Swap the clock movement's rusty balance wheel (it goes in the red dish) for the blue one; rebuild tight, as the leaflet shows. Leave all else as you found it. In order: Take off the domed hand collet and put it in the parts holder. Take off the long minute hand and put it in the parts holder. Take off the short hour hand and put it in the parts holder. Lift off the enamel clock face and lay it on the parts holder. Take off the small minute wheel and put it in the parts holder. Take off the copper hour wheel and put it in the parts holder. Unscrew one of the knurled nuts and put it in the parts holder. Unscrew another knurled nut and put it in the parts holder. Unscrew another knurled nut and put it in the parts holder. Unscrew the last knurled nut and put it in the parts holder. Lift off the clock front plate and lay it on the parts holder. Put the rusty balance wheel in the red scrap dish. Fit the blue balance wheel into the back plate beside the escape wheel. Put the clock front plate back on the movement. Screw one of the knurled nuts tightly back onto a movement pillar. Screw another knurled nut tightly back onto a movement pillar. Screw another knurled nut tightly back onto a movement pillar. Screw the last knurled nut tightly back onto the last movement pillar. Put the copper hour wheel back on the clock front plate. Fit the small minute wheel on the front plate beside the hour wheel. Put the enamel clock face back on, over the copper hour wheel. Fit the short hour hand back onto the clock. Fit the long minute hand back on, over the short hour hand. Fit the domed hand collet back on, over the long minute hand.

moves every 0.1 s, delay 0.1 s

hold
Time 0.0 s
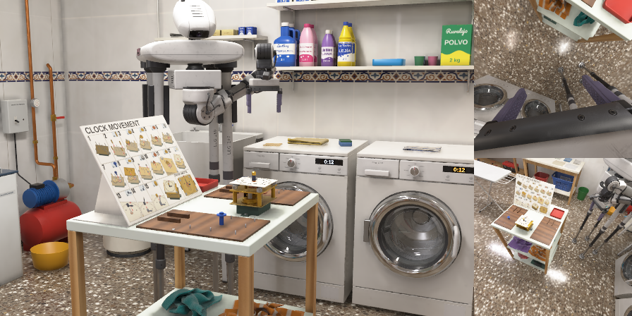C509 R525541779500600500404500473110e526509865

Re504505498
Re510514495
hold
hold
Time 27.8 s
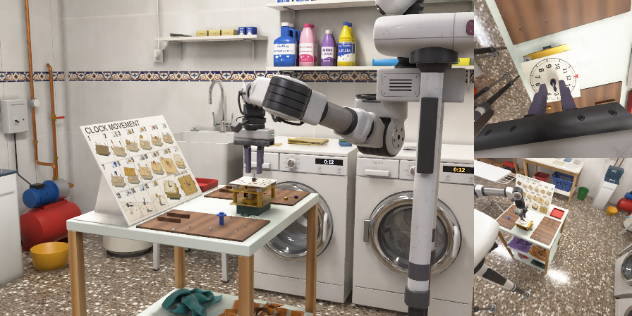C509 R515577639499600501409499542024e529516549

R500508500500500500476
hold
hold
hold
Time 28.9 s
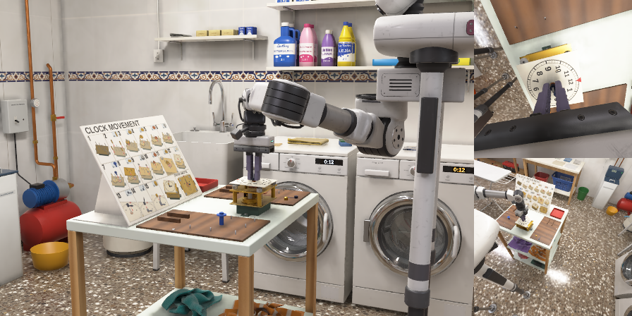C509 R514579639499600501409499542011e529517549

R500483500
R501478501
R502475502
R506479508
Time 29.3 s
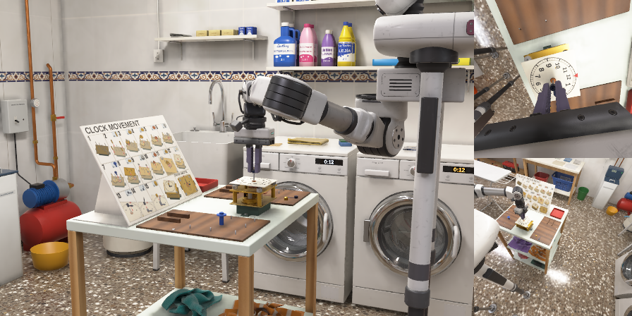C509 R515571639499600501409499542011e530513550

R511486516
R520493526e484499523
R527498535e476506532
R531507540500499499500e475503540
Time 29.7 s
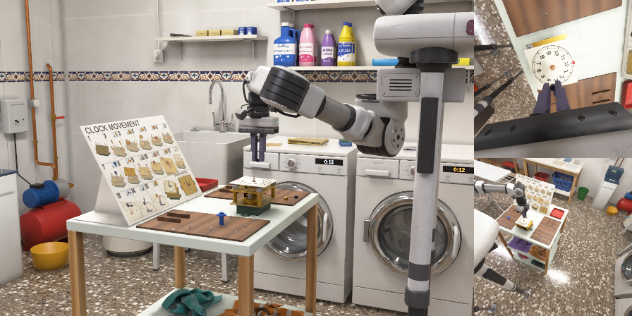C509 R521566646499600501409499542011e524512558

R531515542e478497544
R532527542e479500547
R532537542
R532544542
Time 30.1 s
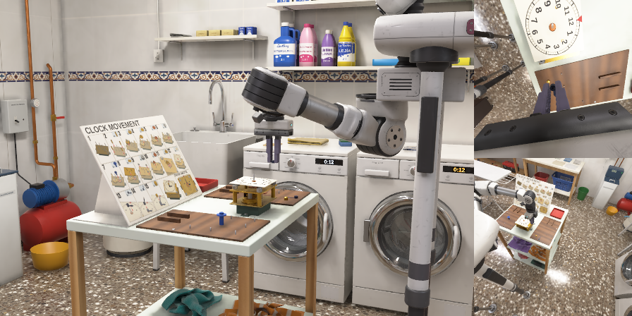C509 R533574663500600500409500541011e515512578

R531546541501499500500
R527546536
R522542528
R514532518
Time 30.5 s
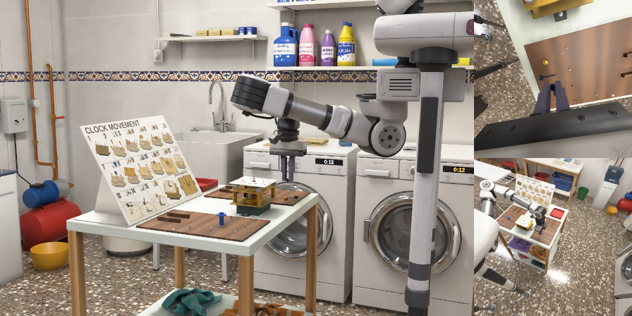C509 R545592679500600500408500540011e509517600

R507522509
R502513503
R500507501
hold
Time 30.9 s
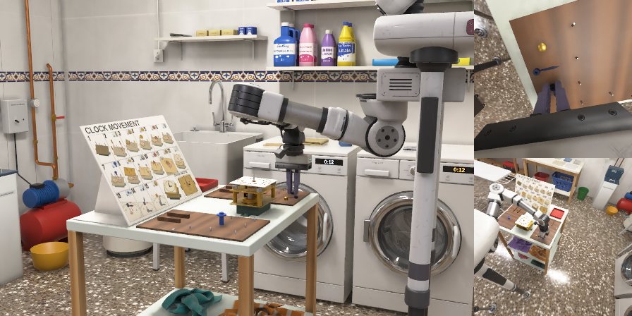C509 R548601683501600501408500540011e508521604

hold
hold
R500500500500500501513
hold
hold
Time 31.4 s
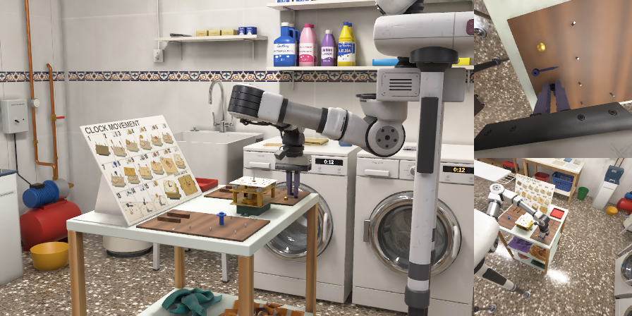C509 R548601683500600501408500540011e508520604

hold
hold
hold
hold
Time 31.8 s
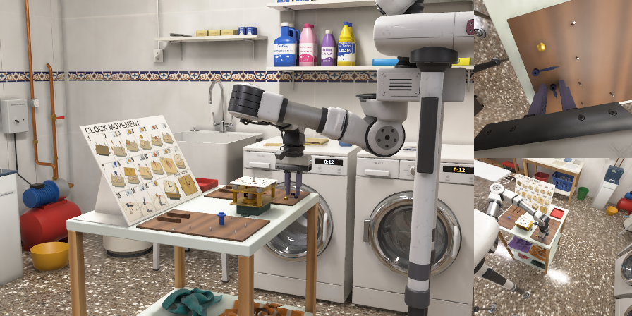C509 R548601683500600501408499540024e508520604

hold
R500494500
R500486499500500499540
R498471497499500499540
R494458493499500499540
R485451482499500498540
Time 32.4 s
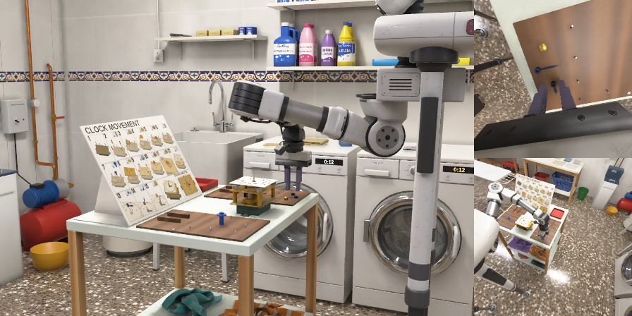C509 R547593682501600500408500540033e510515601

R475453469499500497540
R467465458498500495540
R463479453497500495540
R462492452497500495526
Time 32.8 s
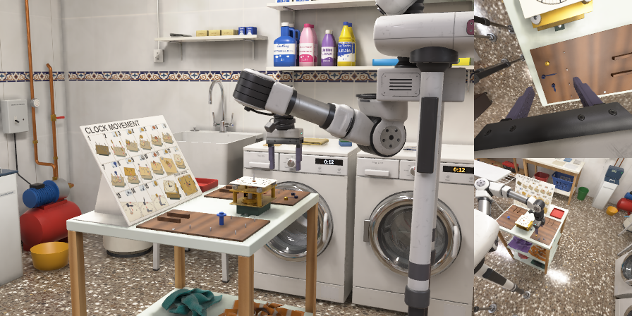C509 R537576669505600499408505540091e514513579

R461498452497500495500
R462501452497500494500
R463501454497500495500
R470501462498500496500
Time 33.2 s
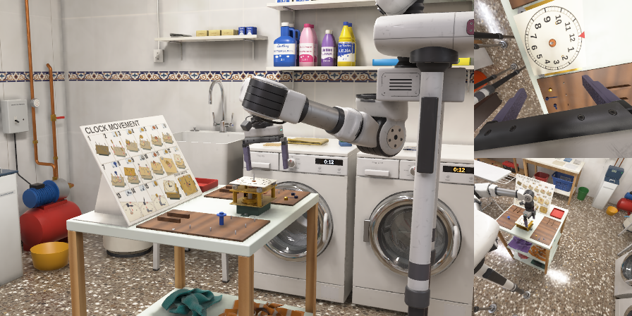C509 R521575649513599495409514540110e521518561

R478501472498500497500
R487503484
R494504493
hold
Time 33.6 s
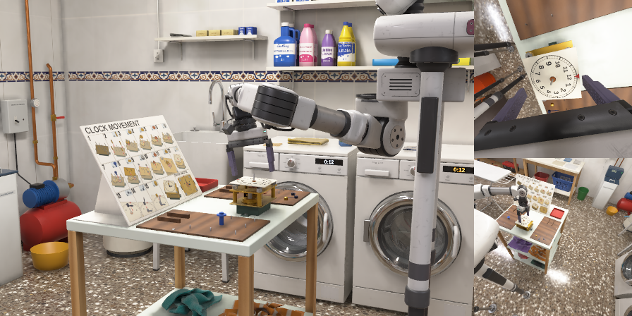C509 R513576639516598494410517540110e523520555

hold
hold
hold
hold
R501505500
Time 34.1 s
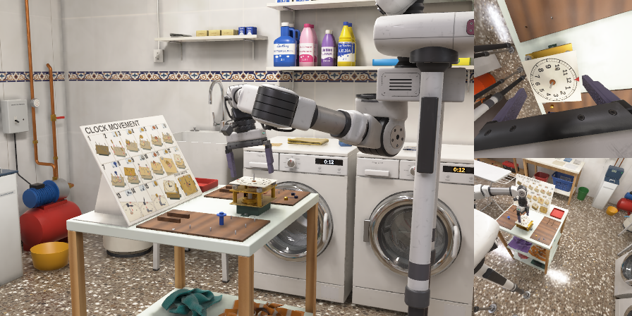C509 R513576639516598493410517540110e523520555

R501510499
R502513499
R502512499
R502510499
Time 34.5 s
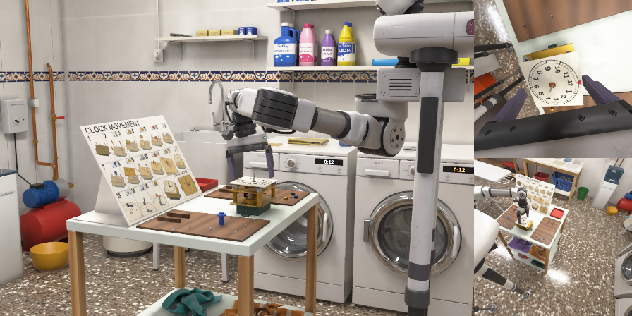C509 R514580639516598493410517539110e523522555

R502507499
R502504499
R502501499
R501500499500500501500
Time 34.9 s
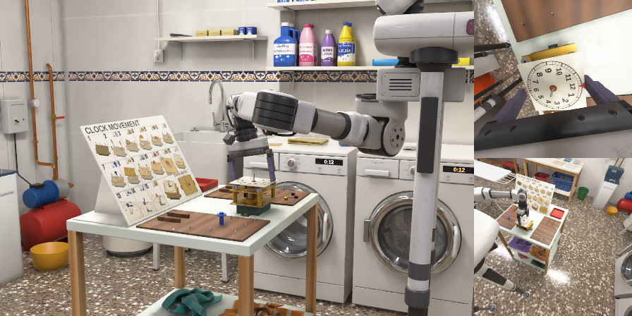C509 R515582638516598493410517539110e523523554

R501500500501500502500
R501501500501500503500
R501502500502500503500
R501502500502500503500
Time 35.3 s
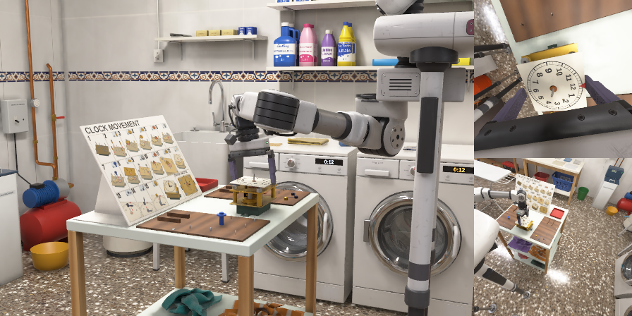C509 R515583638512599495409513540110e524523553

R500502500501500503500
hold
hold
hold
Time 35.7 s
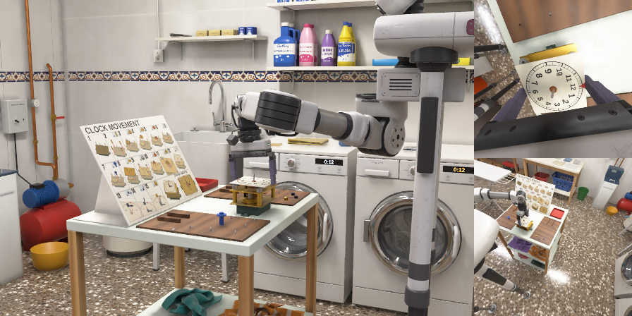C509 R515583639509599496409510540110e525523552

R501500500501500500460
R501500500501500500460
R501500499500501500460
hold
hold
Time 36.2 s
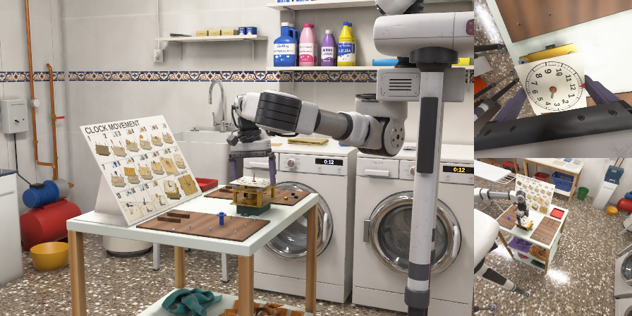C509 R515583639509600497409510540109e525523552

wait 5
R501496499
R501490499
R501482500
R501478501
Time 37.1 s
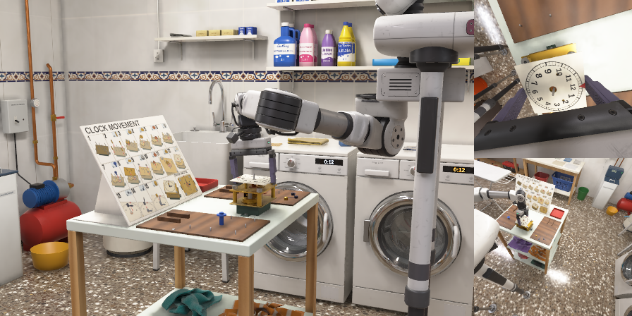C509 R515580638509599496409510541109e525521552

R500483500
R499491499
R493497497
R486500494
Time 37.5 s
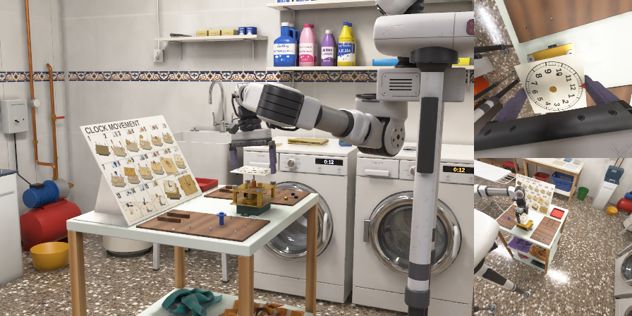C509 R514575638509600496409510541109e526519552

R473501487
R461500482
R452500478500499500500
R449500477
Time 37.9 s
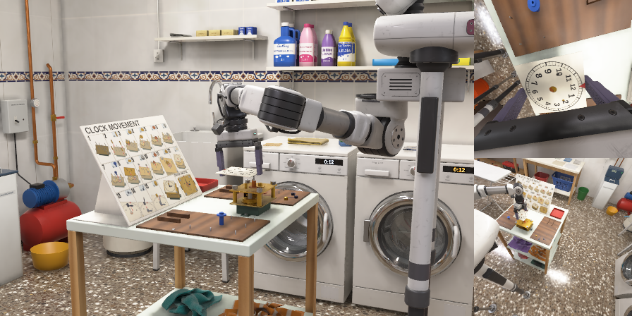C509 R500575631510599497409510540109e527522550

R449500476499500500500
R449500476
R449504476499500500500
R448511476
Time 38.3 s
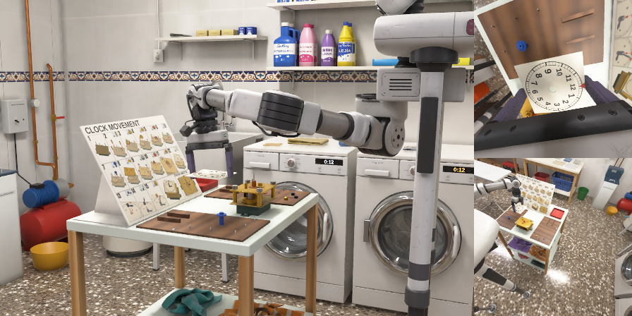C509 R479576621511599496409512540109e525524551

R449524477
R453536479499500500500
R463543483
R475542488
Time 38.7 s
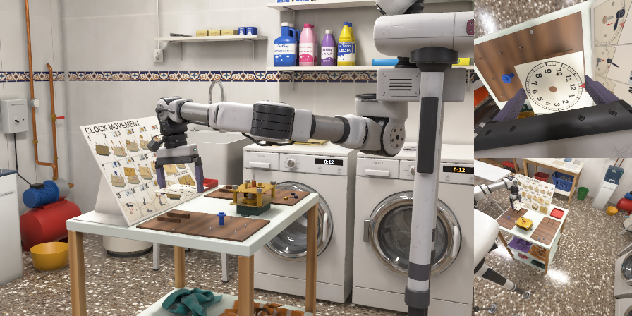C509 R460588613512599496409513539109e521531555

R487530494
R494517498
hold
hold
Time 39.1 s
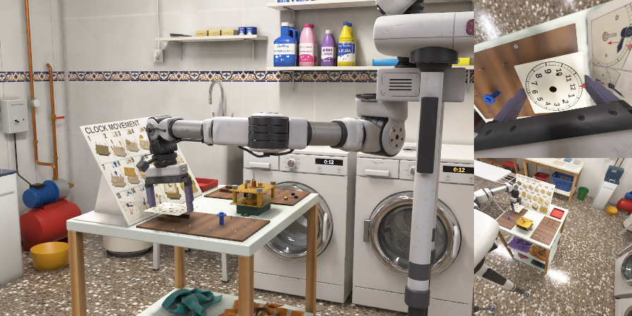C509 R457597611511599495409512540109e520536556

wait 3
R500500500
R500501500
R499504501
R498508501
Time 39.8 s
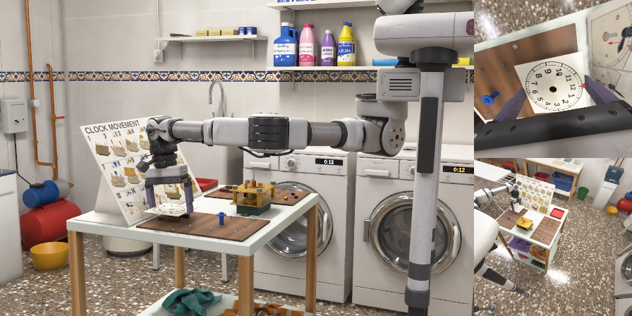C509 R457598611511599495409512540109e519536556

R498509501
R499508500
hold
hold
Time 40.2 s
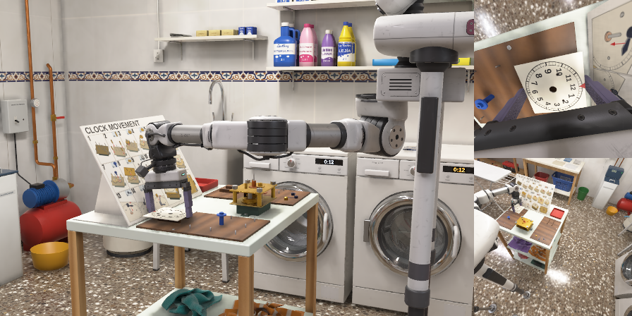C509 R456601611511599495409512540109e519537557

hold
R500500500501500500510
hold
hold
hold
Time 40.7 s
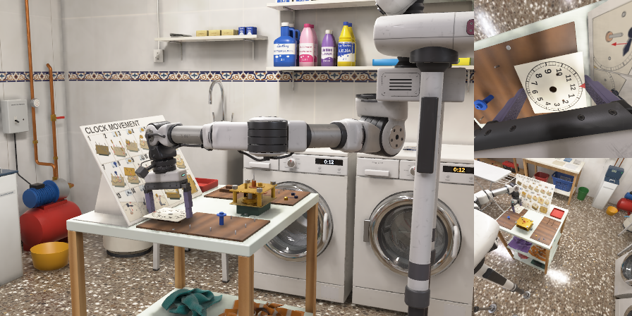C509 R456601611511599496409512540110e519538557

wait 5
R500500501
hold
hold
hold
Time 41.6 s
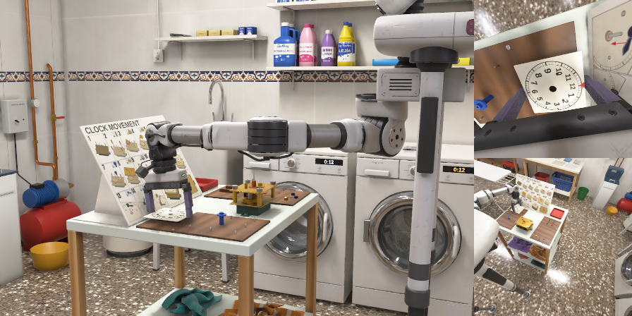C509 R456601612511599496409512540110e519538557

R500499500499500498500
R500498499498500497500
R500497500498500497500
R500497500498500497500
R499496500498500497500
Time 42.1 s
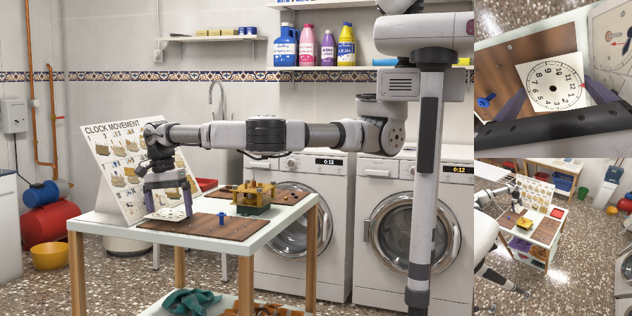C509 R456600611515599494409516539110e518537559

R498496501499500497500
R497491502
R497487502
R497484501
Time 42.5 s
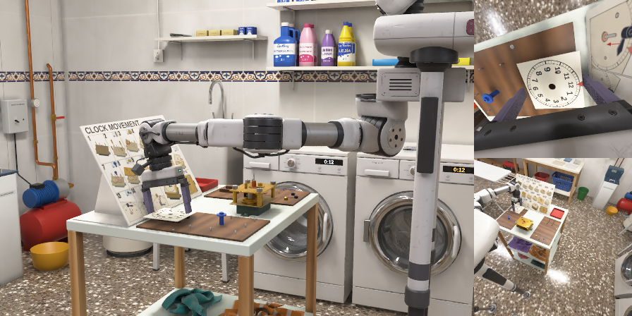C509 R455597612518598493410520539110e516535562

R499482501500501500460
R502470501500502500460
R506456502501504500460e505472499
R519449507503513501500e511464492
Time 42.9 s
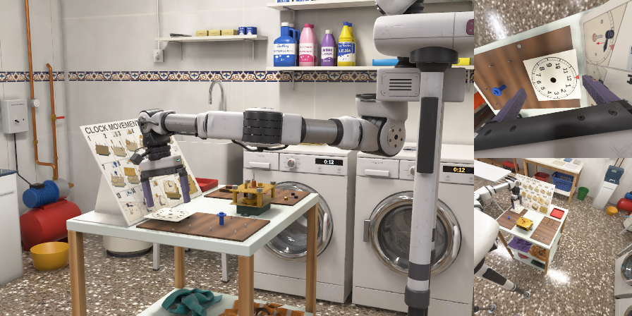C509 R455587612518598493411519541110e517529562

R535453513505523501460
R548467518506533501460
R555483520507538501460
R558494522507540501464
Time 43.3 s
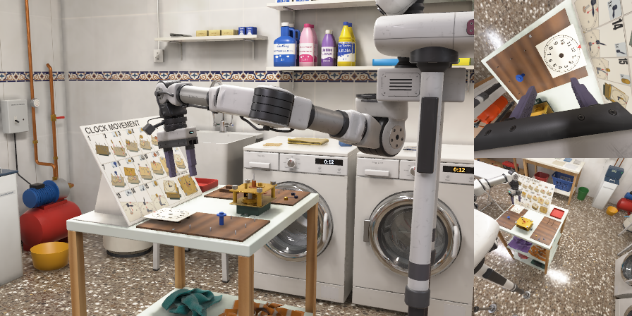C509 R470570618513599494431514571053e524520554

R559499523507541501500
R559501523506541502500
R559501523506541502500
R559501523505541502500
